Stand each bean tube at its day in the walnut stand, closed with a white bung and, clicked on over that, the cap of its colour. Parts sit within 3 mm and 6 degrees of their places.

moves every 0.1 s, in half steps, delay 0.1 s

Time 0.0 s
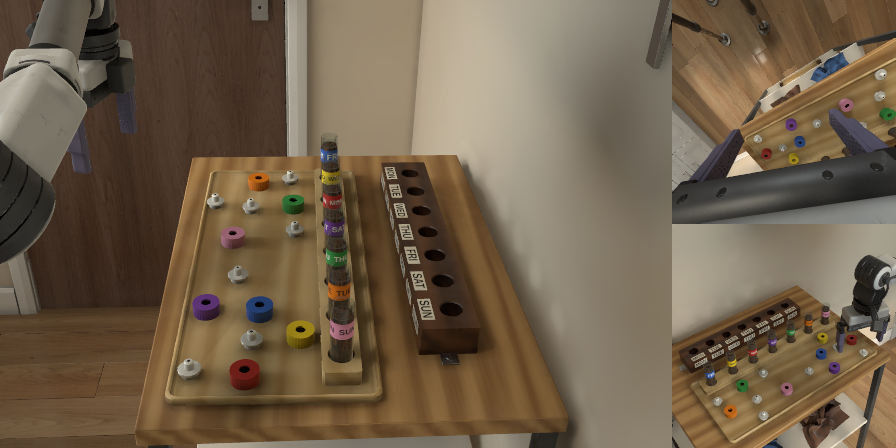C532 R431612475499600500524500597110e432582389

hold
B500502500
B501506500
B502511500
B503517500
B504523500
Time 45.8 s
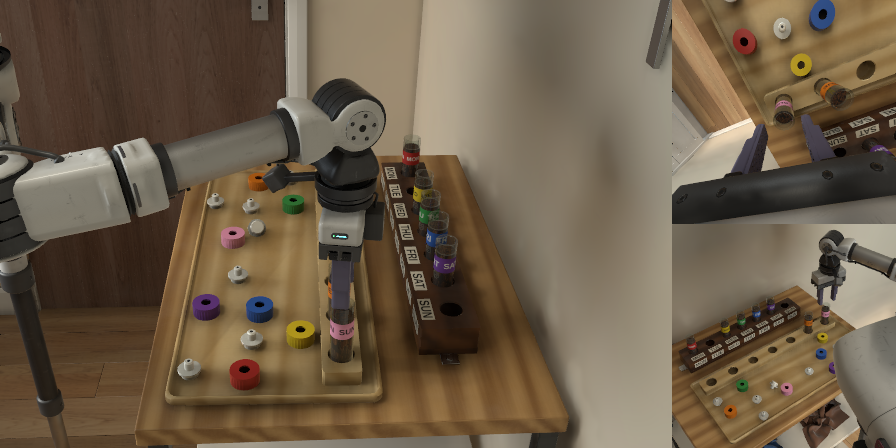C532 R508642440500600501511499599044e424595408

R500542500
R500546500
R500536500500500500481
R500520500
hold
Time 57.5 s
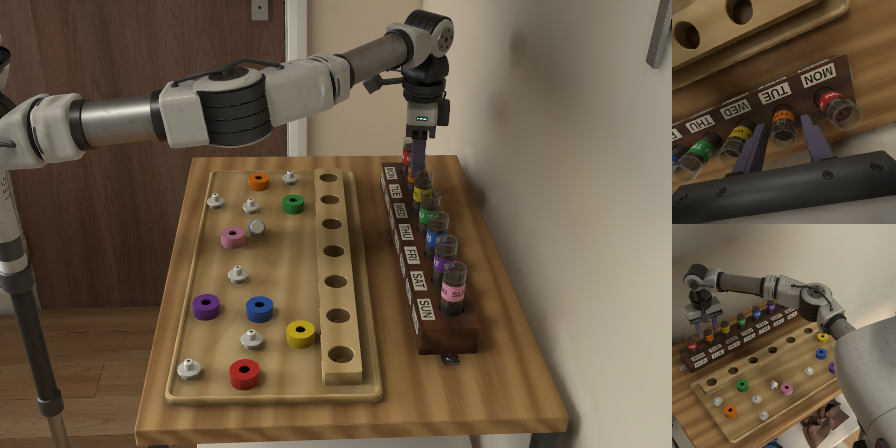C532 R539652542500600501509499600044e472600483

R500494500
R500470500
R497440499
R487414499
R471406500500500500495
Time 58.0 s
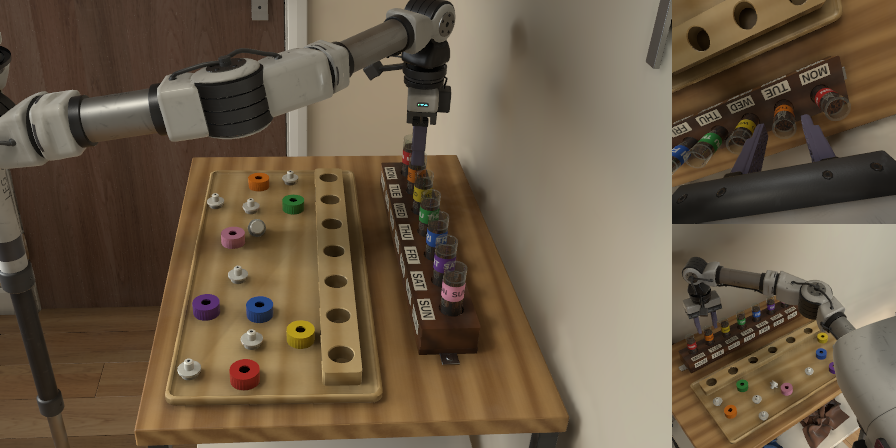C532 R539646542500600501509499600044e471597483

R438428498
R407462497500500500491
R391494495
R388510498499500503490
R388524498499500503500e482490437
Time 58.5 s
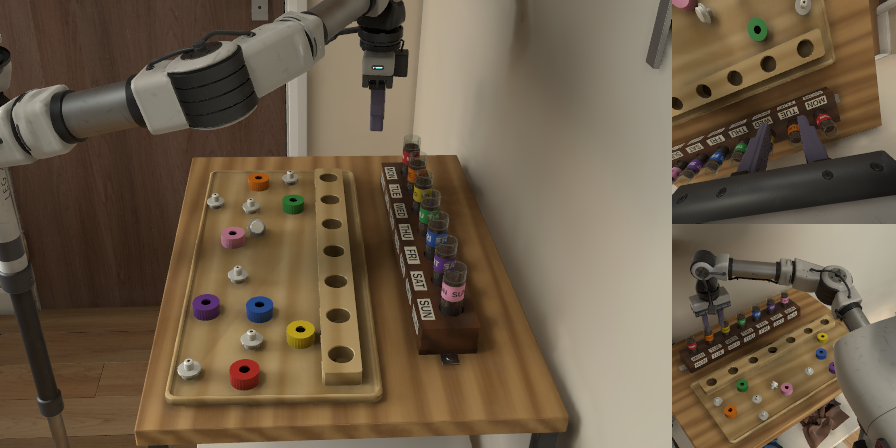C532 R518632542501600500509500600032e467588471

R388532498501500502497
R390538496
R391540498
R394544499
R394546499
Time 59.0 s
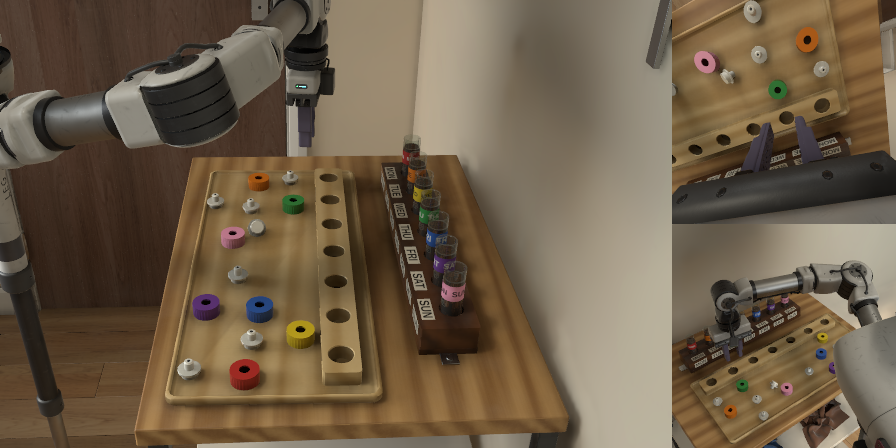C532 R490640542500600500509500600029e463587456

R396548499
R396552499499500503497
R398554498
R402554498
R421550497500500500500
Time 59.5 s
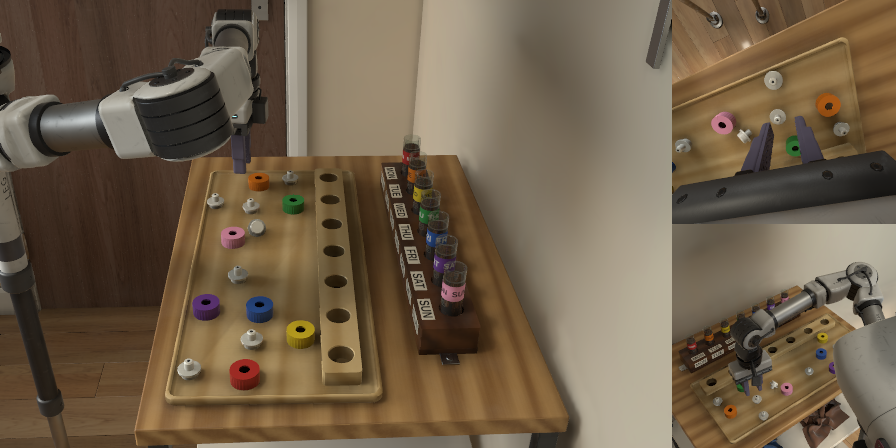C532 R463654541500600500509500600029e462589451

R444542499
R471524500
hold
hold
hold
hold
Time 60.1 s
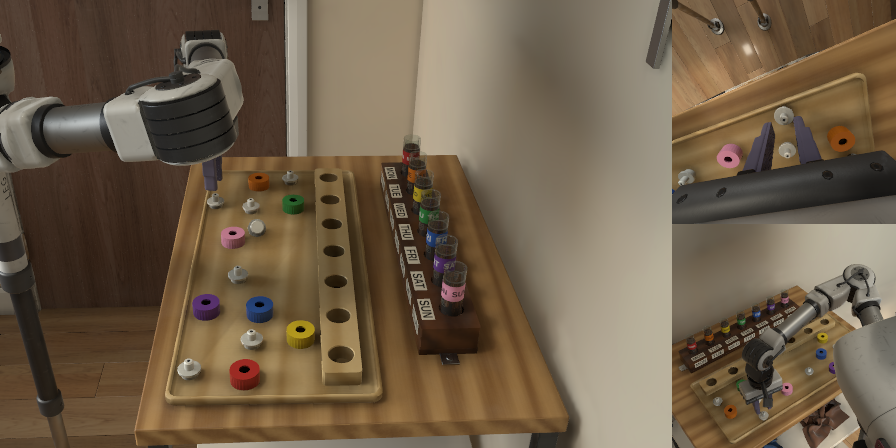C532 R453661541500600500509500600026e463591452

hold
R500516500
R500530500
R500536500
R500530500500500500474
R500518500
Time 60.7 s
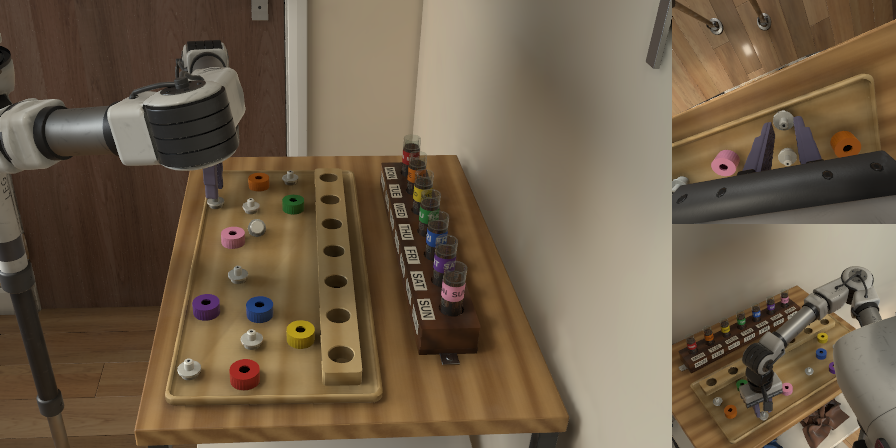C532 R453666541500600500510500600026e464593453

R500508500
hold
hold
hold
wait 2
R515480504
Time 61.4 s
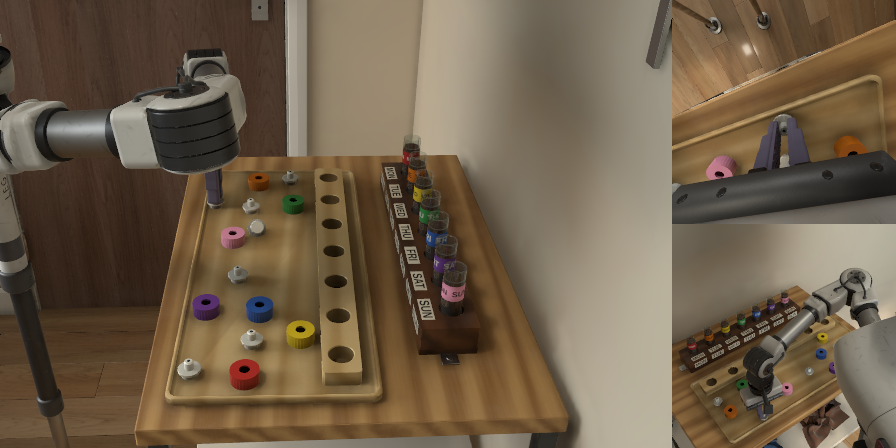C532 R453668541500600500510500600011e464594453

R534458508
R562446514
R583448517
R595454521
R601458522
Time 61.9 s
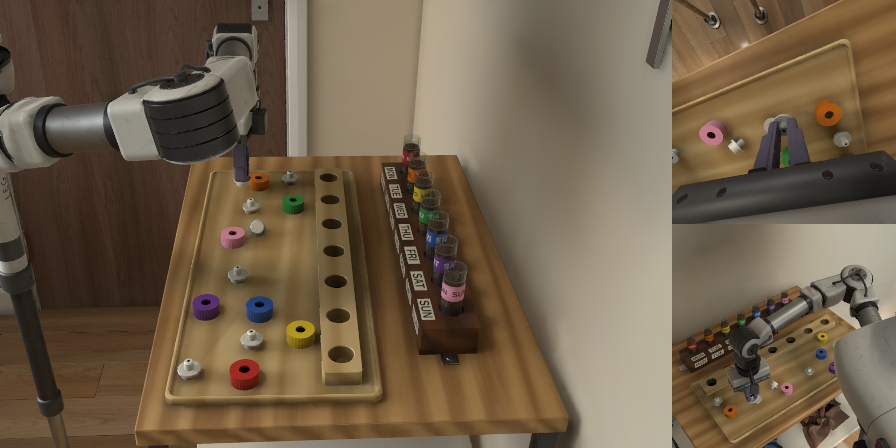C532 R467657544499600500509500600011e464591454

R603462521
R601466522
R602468524
R604470522
R604472522
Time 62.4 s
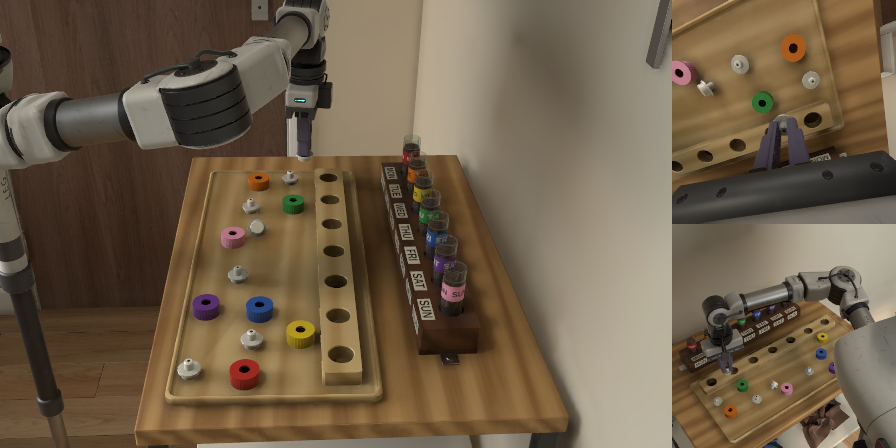C532 R494647550499600500509500600011e466590463

R604472522
R604474522
R606476523
R606478523
R602480524
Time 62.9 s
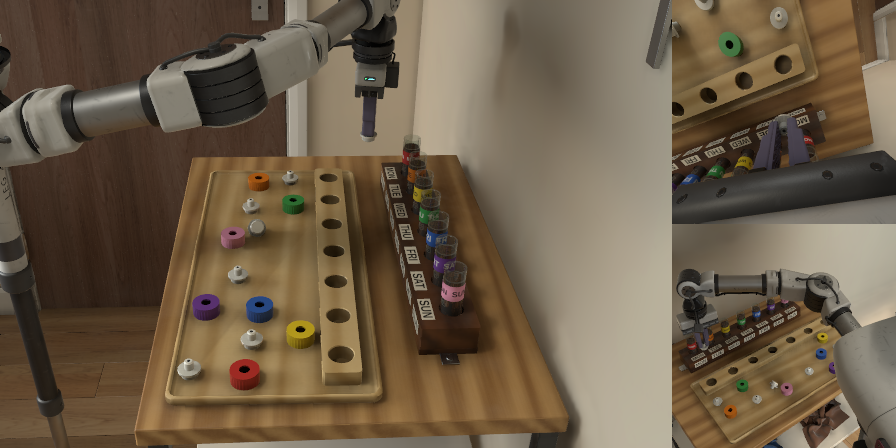C532 R521640555499600500509500600011e470591480

R587486519
R565492515
R537498509
hold
hold
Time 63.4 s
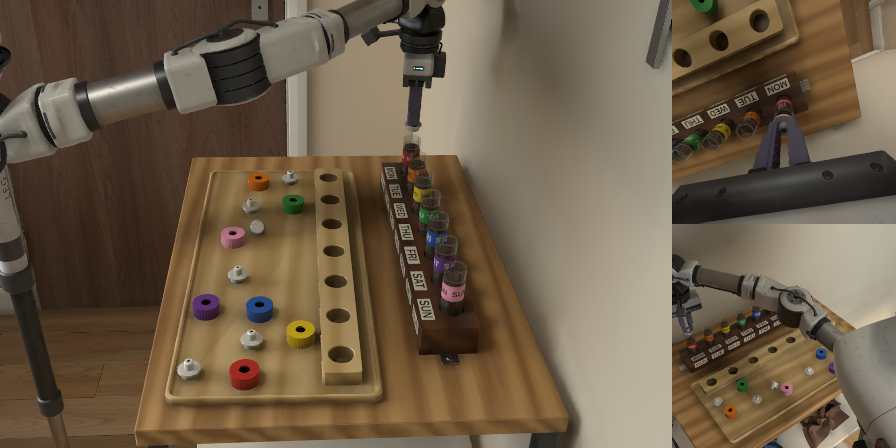C532 R538638559499600501509500600011e469594502

hold
R499514498
R497528499
R499534498
R500532500
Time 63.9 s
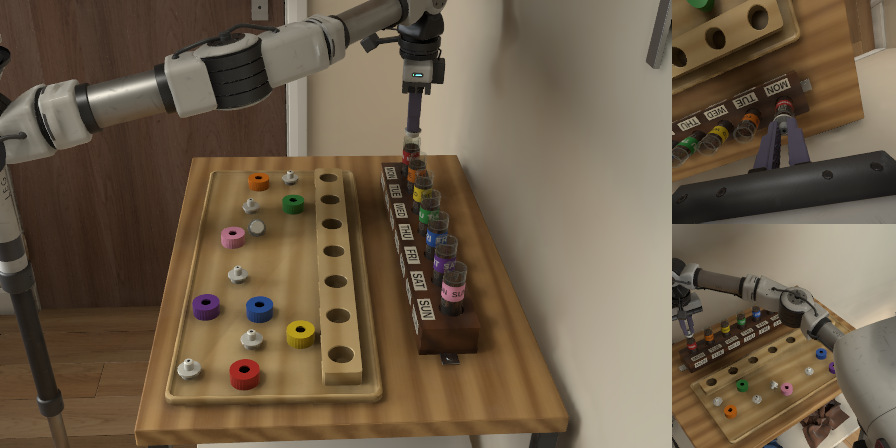C532 R538641559500600500509500600011e470595501

R500528500
R500528500
R500528500
hold
hold
R500516500
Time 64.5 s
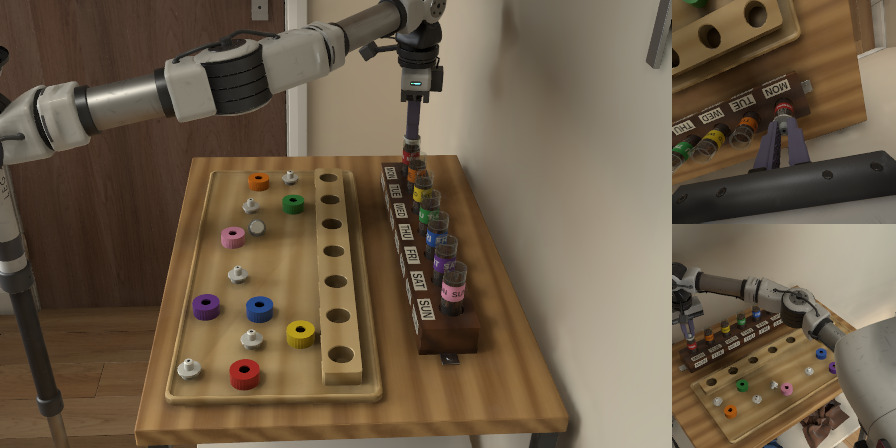C532 R538644559501600501509499600011e470596499

R500508500499500503516
R500506500
hold
hold
hold
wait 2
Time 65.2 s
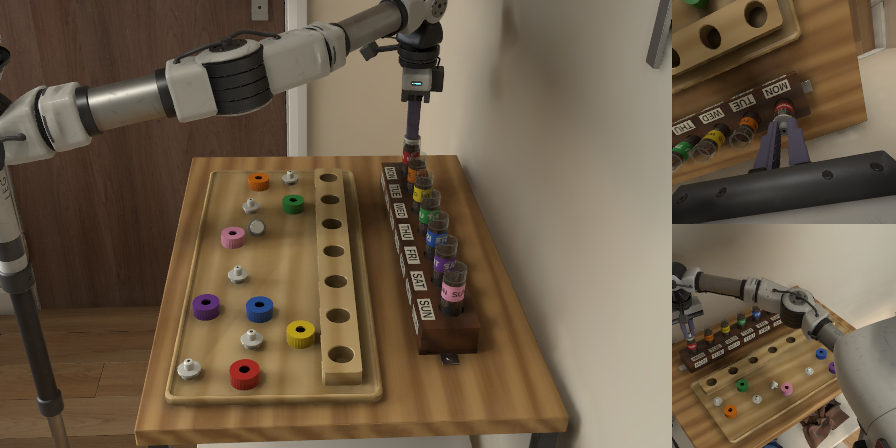C532 R538644559500600501509499600011e470596500

R500504500
hold
hold
R500498500
R500476500
R494456502
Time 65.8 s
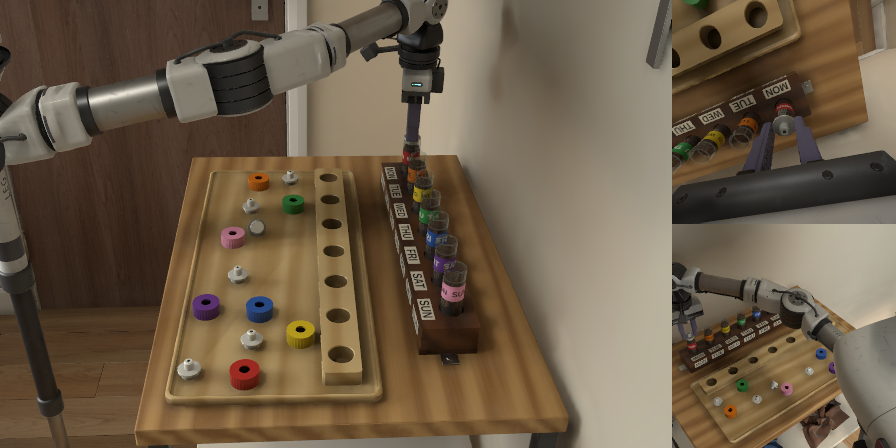C532 R538644559499600501509499600027e470597500

R460470505
R424504505
R405526505
R402534508
R401536510
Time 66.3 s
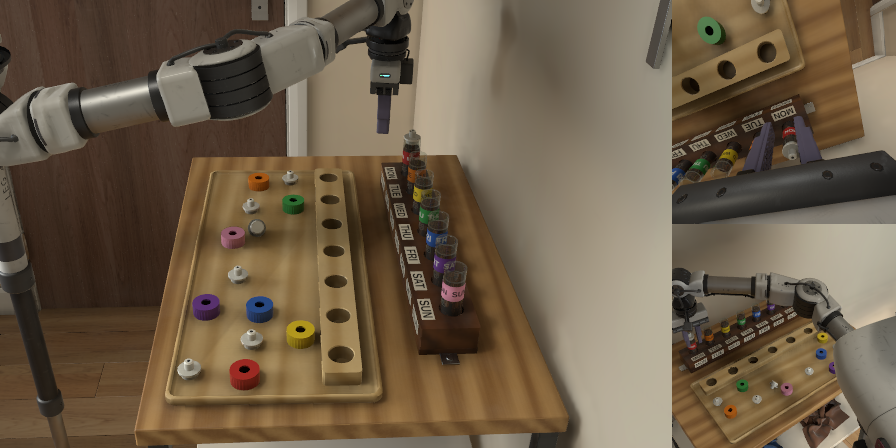C532 R522642560500600500509500600027e470593489

R403538509
R405540508
R405542508
R406544507
R411544506
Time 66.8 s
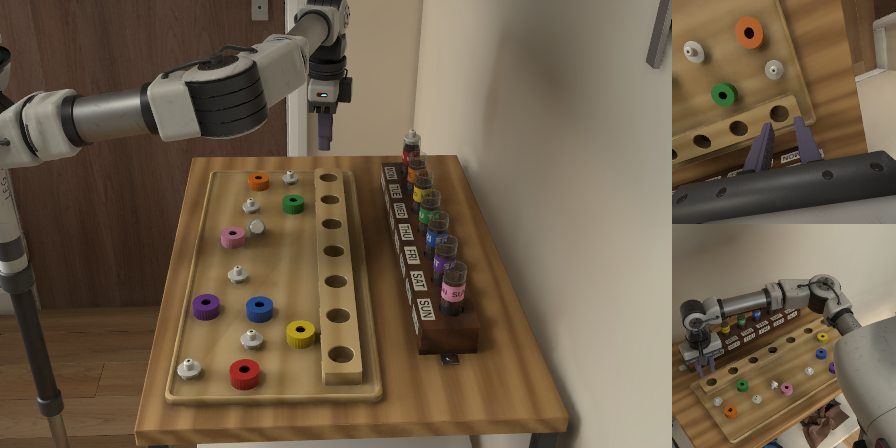C532 R498652563500600500510500600027e470594477

R430542506
R453534505
R475520502
hold
hold
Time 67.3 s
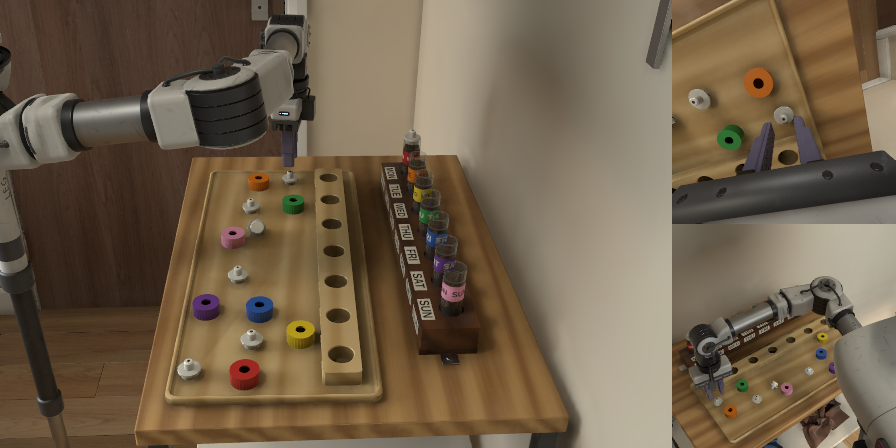C532 R484660564500600500510500600027e470597475

hold
R500516500
R500530500
R500536500
R500532500500500500473
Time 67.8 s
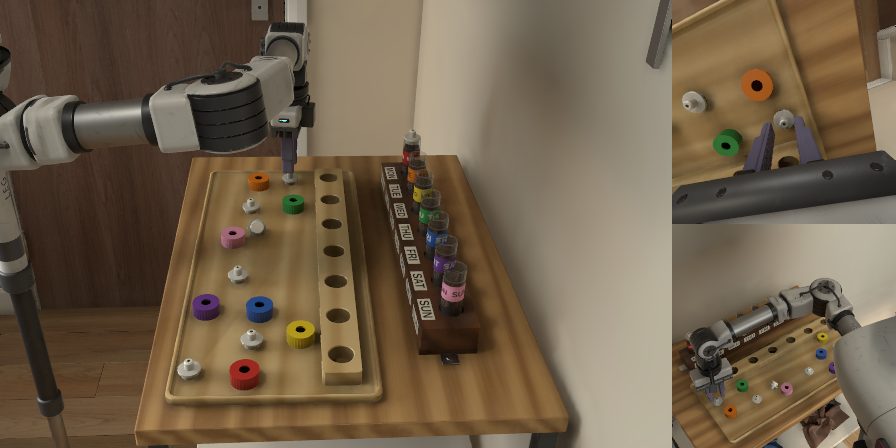C532 R484664564499600500510500600027e471598475

R500520500
R501508502
hold
R500502500
hold
